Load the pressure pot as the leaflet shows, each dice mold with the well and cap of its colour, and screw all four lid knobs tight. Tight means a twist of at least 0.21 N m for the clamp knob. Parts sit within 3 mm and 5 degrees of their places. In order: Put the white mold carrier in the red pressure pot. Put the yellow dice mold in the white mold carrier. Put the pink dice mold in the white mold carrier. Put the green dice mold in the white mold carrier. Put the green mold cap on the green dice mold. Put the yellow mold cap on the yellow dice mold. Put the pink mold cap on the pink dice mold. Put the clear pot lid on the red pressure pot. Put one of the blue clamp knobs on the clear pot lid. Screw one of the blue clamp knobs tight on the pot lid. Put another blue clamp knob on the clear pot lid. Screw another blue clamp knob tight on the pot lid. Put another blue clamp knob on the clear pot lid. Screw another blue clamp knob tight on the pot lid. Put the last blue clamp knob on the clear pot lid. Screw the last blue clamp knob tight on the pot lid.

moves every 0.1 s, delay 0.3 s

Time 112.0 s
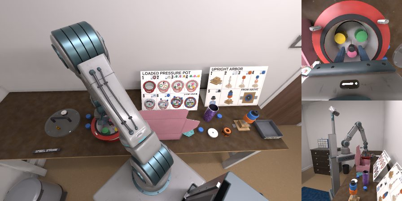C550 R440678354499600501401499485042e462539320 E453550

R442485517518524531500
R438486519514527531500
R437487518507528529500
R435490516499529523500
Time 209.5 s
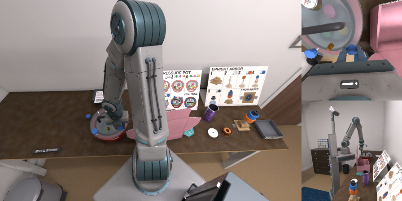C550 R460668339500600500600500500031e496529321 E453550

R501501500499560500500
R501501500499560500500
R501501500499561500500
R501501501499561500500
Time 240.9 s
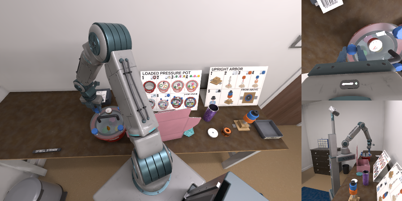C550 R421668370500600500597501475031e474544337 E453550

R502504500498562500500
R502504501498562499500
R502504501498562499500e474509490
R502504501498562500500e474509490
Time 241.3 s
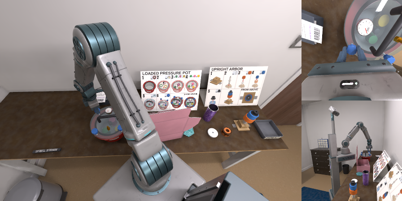C550 R421668370499600501542501409031e467542330 E453550

R502504501498562500500e476510492
R502504501498561500500
R502504501499561500500
R502504501499562500500
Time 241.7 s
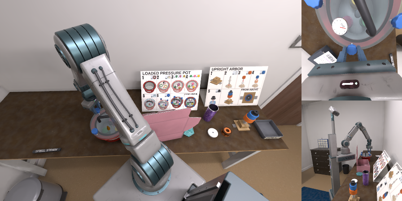C550 R421668370500600501456501410031e460542323 E453550

R502504501499562500500
R502504501499562500500
R502505502500562500500
R503505502500562500500
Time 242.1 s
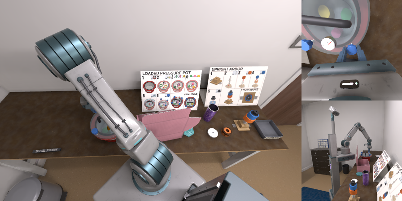C550 R421668369500600500403500477031e453543317 E453550

R503505502500561500500
R503505502500561500500
R503505502500562499500
R503505502499562499500
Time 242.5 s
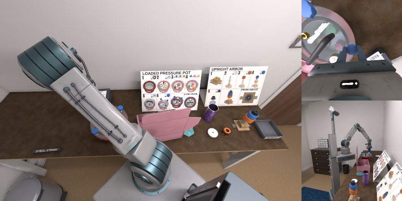C550 R420668370500600500421500562031e446545312 E453550

R503505502499562499500
R503505502499561499500
R503505502500558499500
R503505502500552500500
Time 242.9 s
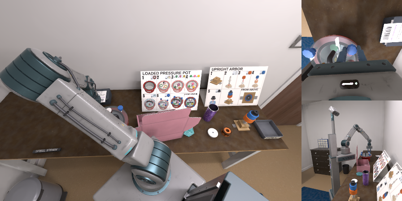C550 R420668370500600500498500600031e440548305 E453550

R503505502500533500500
hold
hold
R503505502500501500500
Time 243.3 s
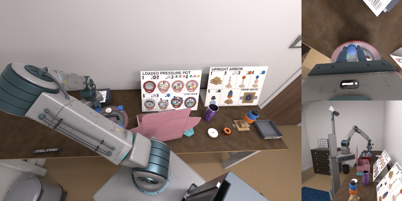C550 R420668369500600500572500570031e433553299 E453550

R501501500500500500500
hold
hold
hold
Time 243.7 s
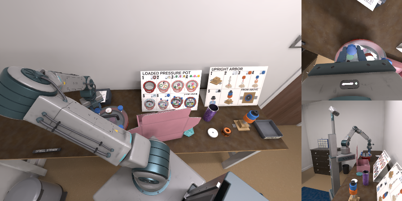C550 R420668369500600500579500561031e432554299 E453550

R501501499
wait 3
R501501499500500500512
hold
hold
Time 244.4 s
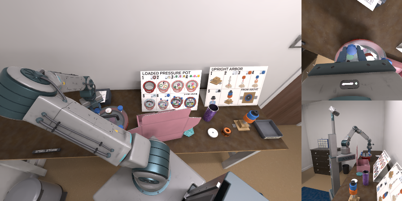C550 R420668369500600500579500561031e432554298 E453550

R502501500500487500500
R502503501501467500500
R502502501501451500500
R502501500501443500500
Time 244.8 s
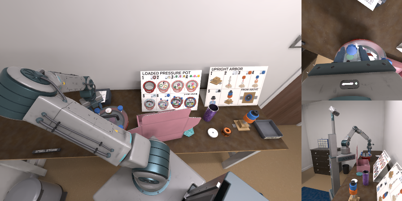C550 R420668369500600500578500563043e432554298 E453550

R501500499500440500500
R501500499500440500500
R501500500501440501500
R501500499501440501500
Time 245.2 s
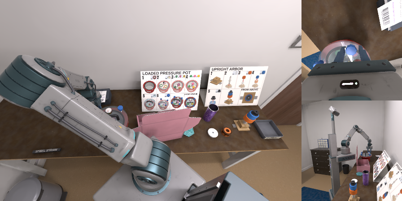C550 R421669369500600500516500599043e437550303 E453550

R501500499500440500500
R501500499500439500500
R501500499501439500500
R501500499501440500500
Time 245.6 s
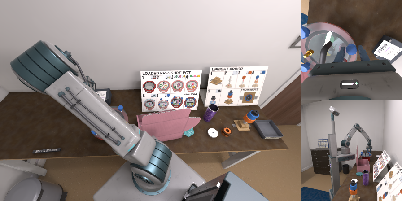C550 R421669369500600500434500575043e444546310 E453550

R500500499501440500500
R500501499501440500500
R501500499500440500500
R501500499500440500500
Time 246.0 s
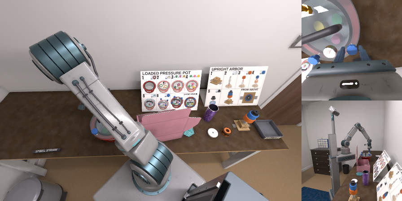C550 R421669369500600500400500496043e451543316 E453550

R501500499501440500500
R501500499501440501500
R501500499501440501500
R501500499501440500500
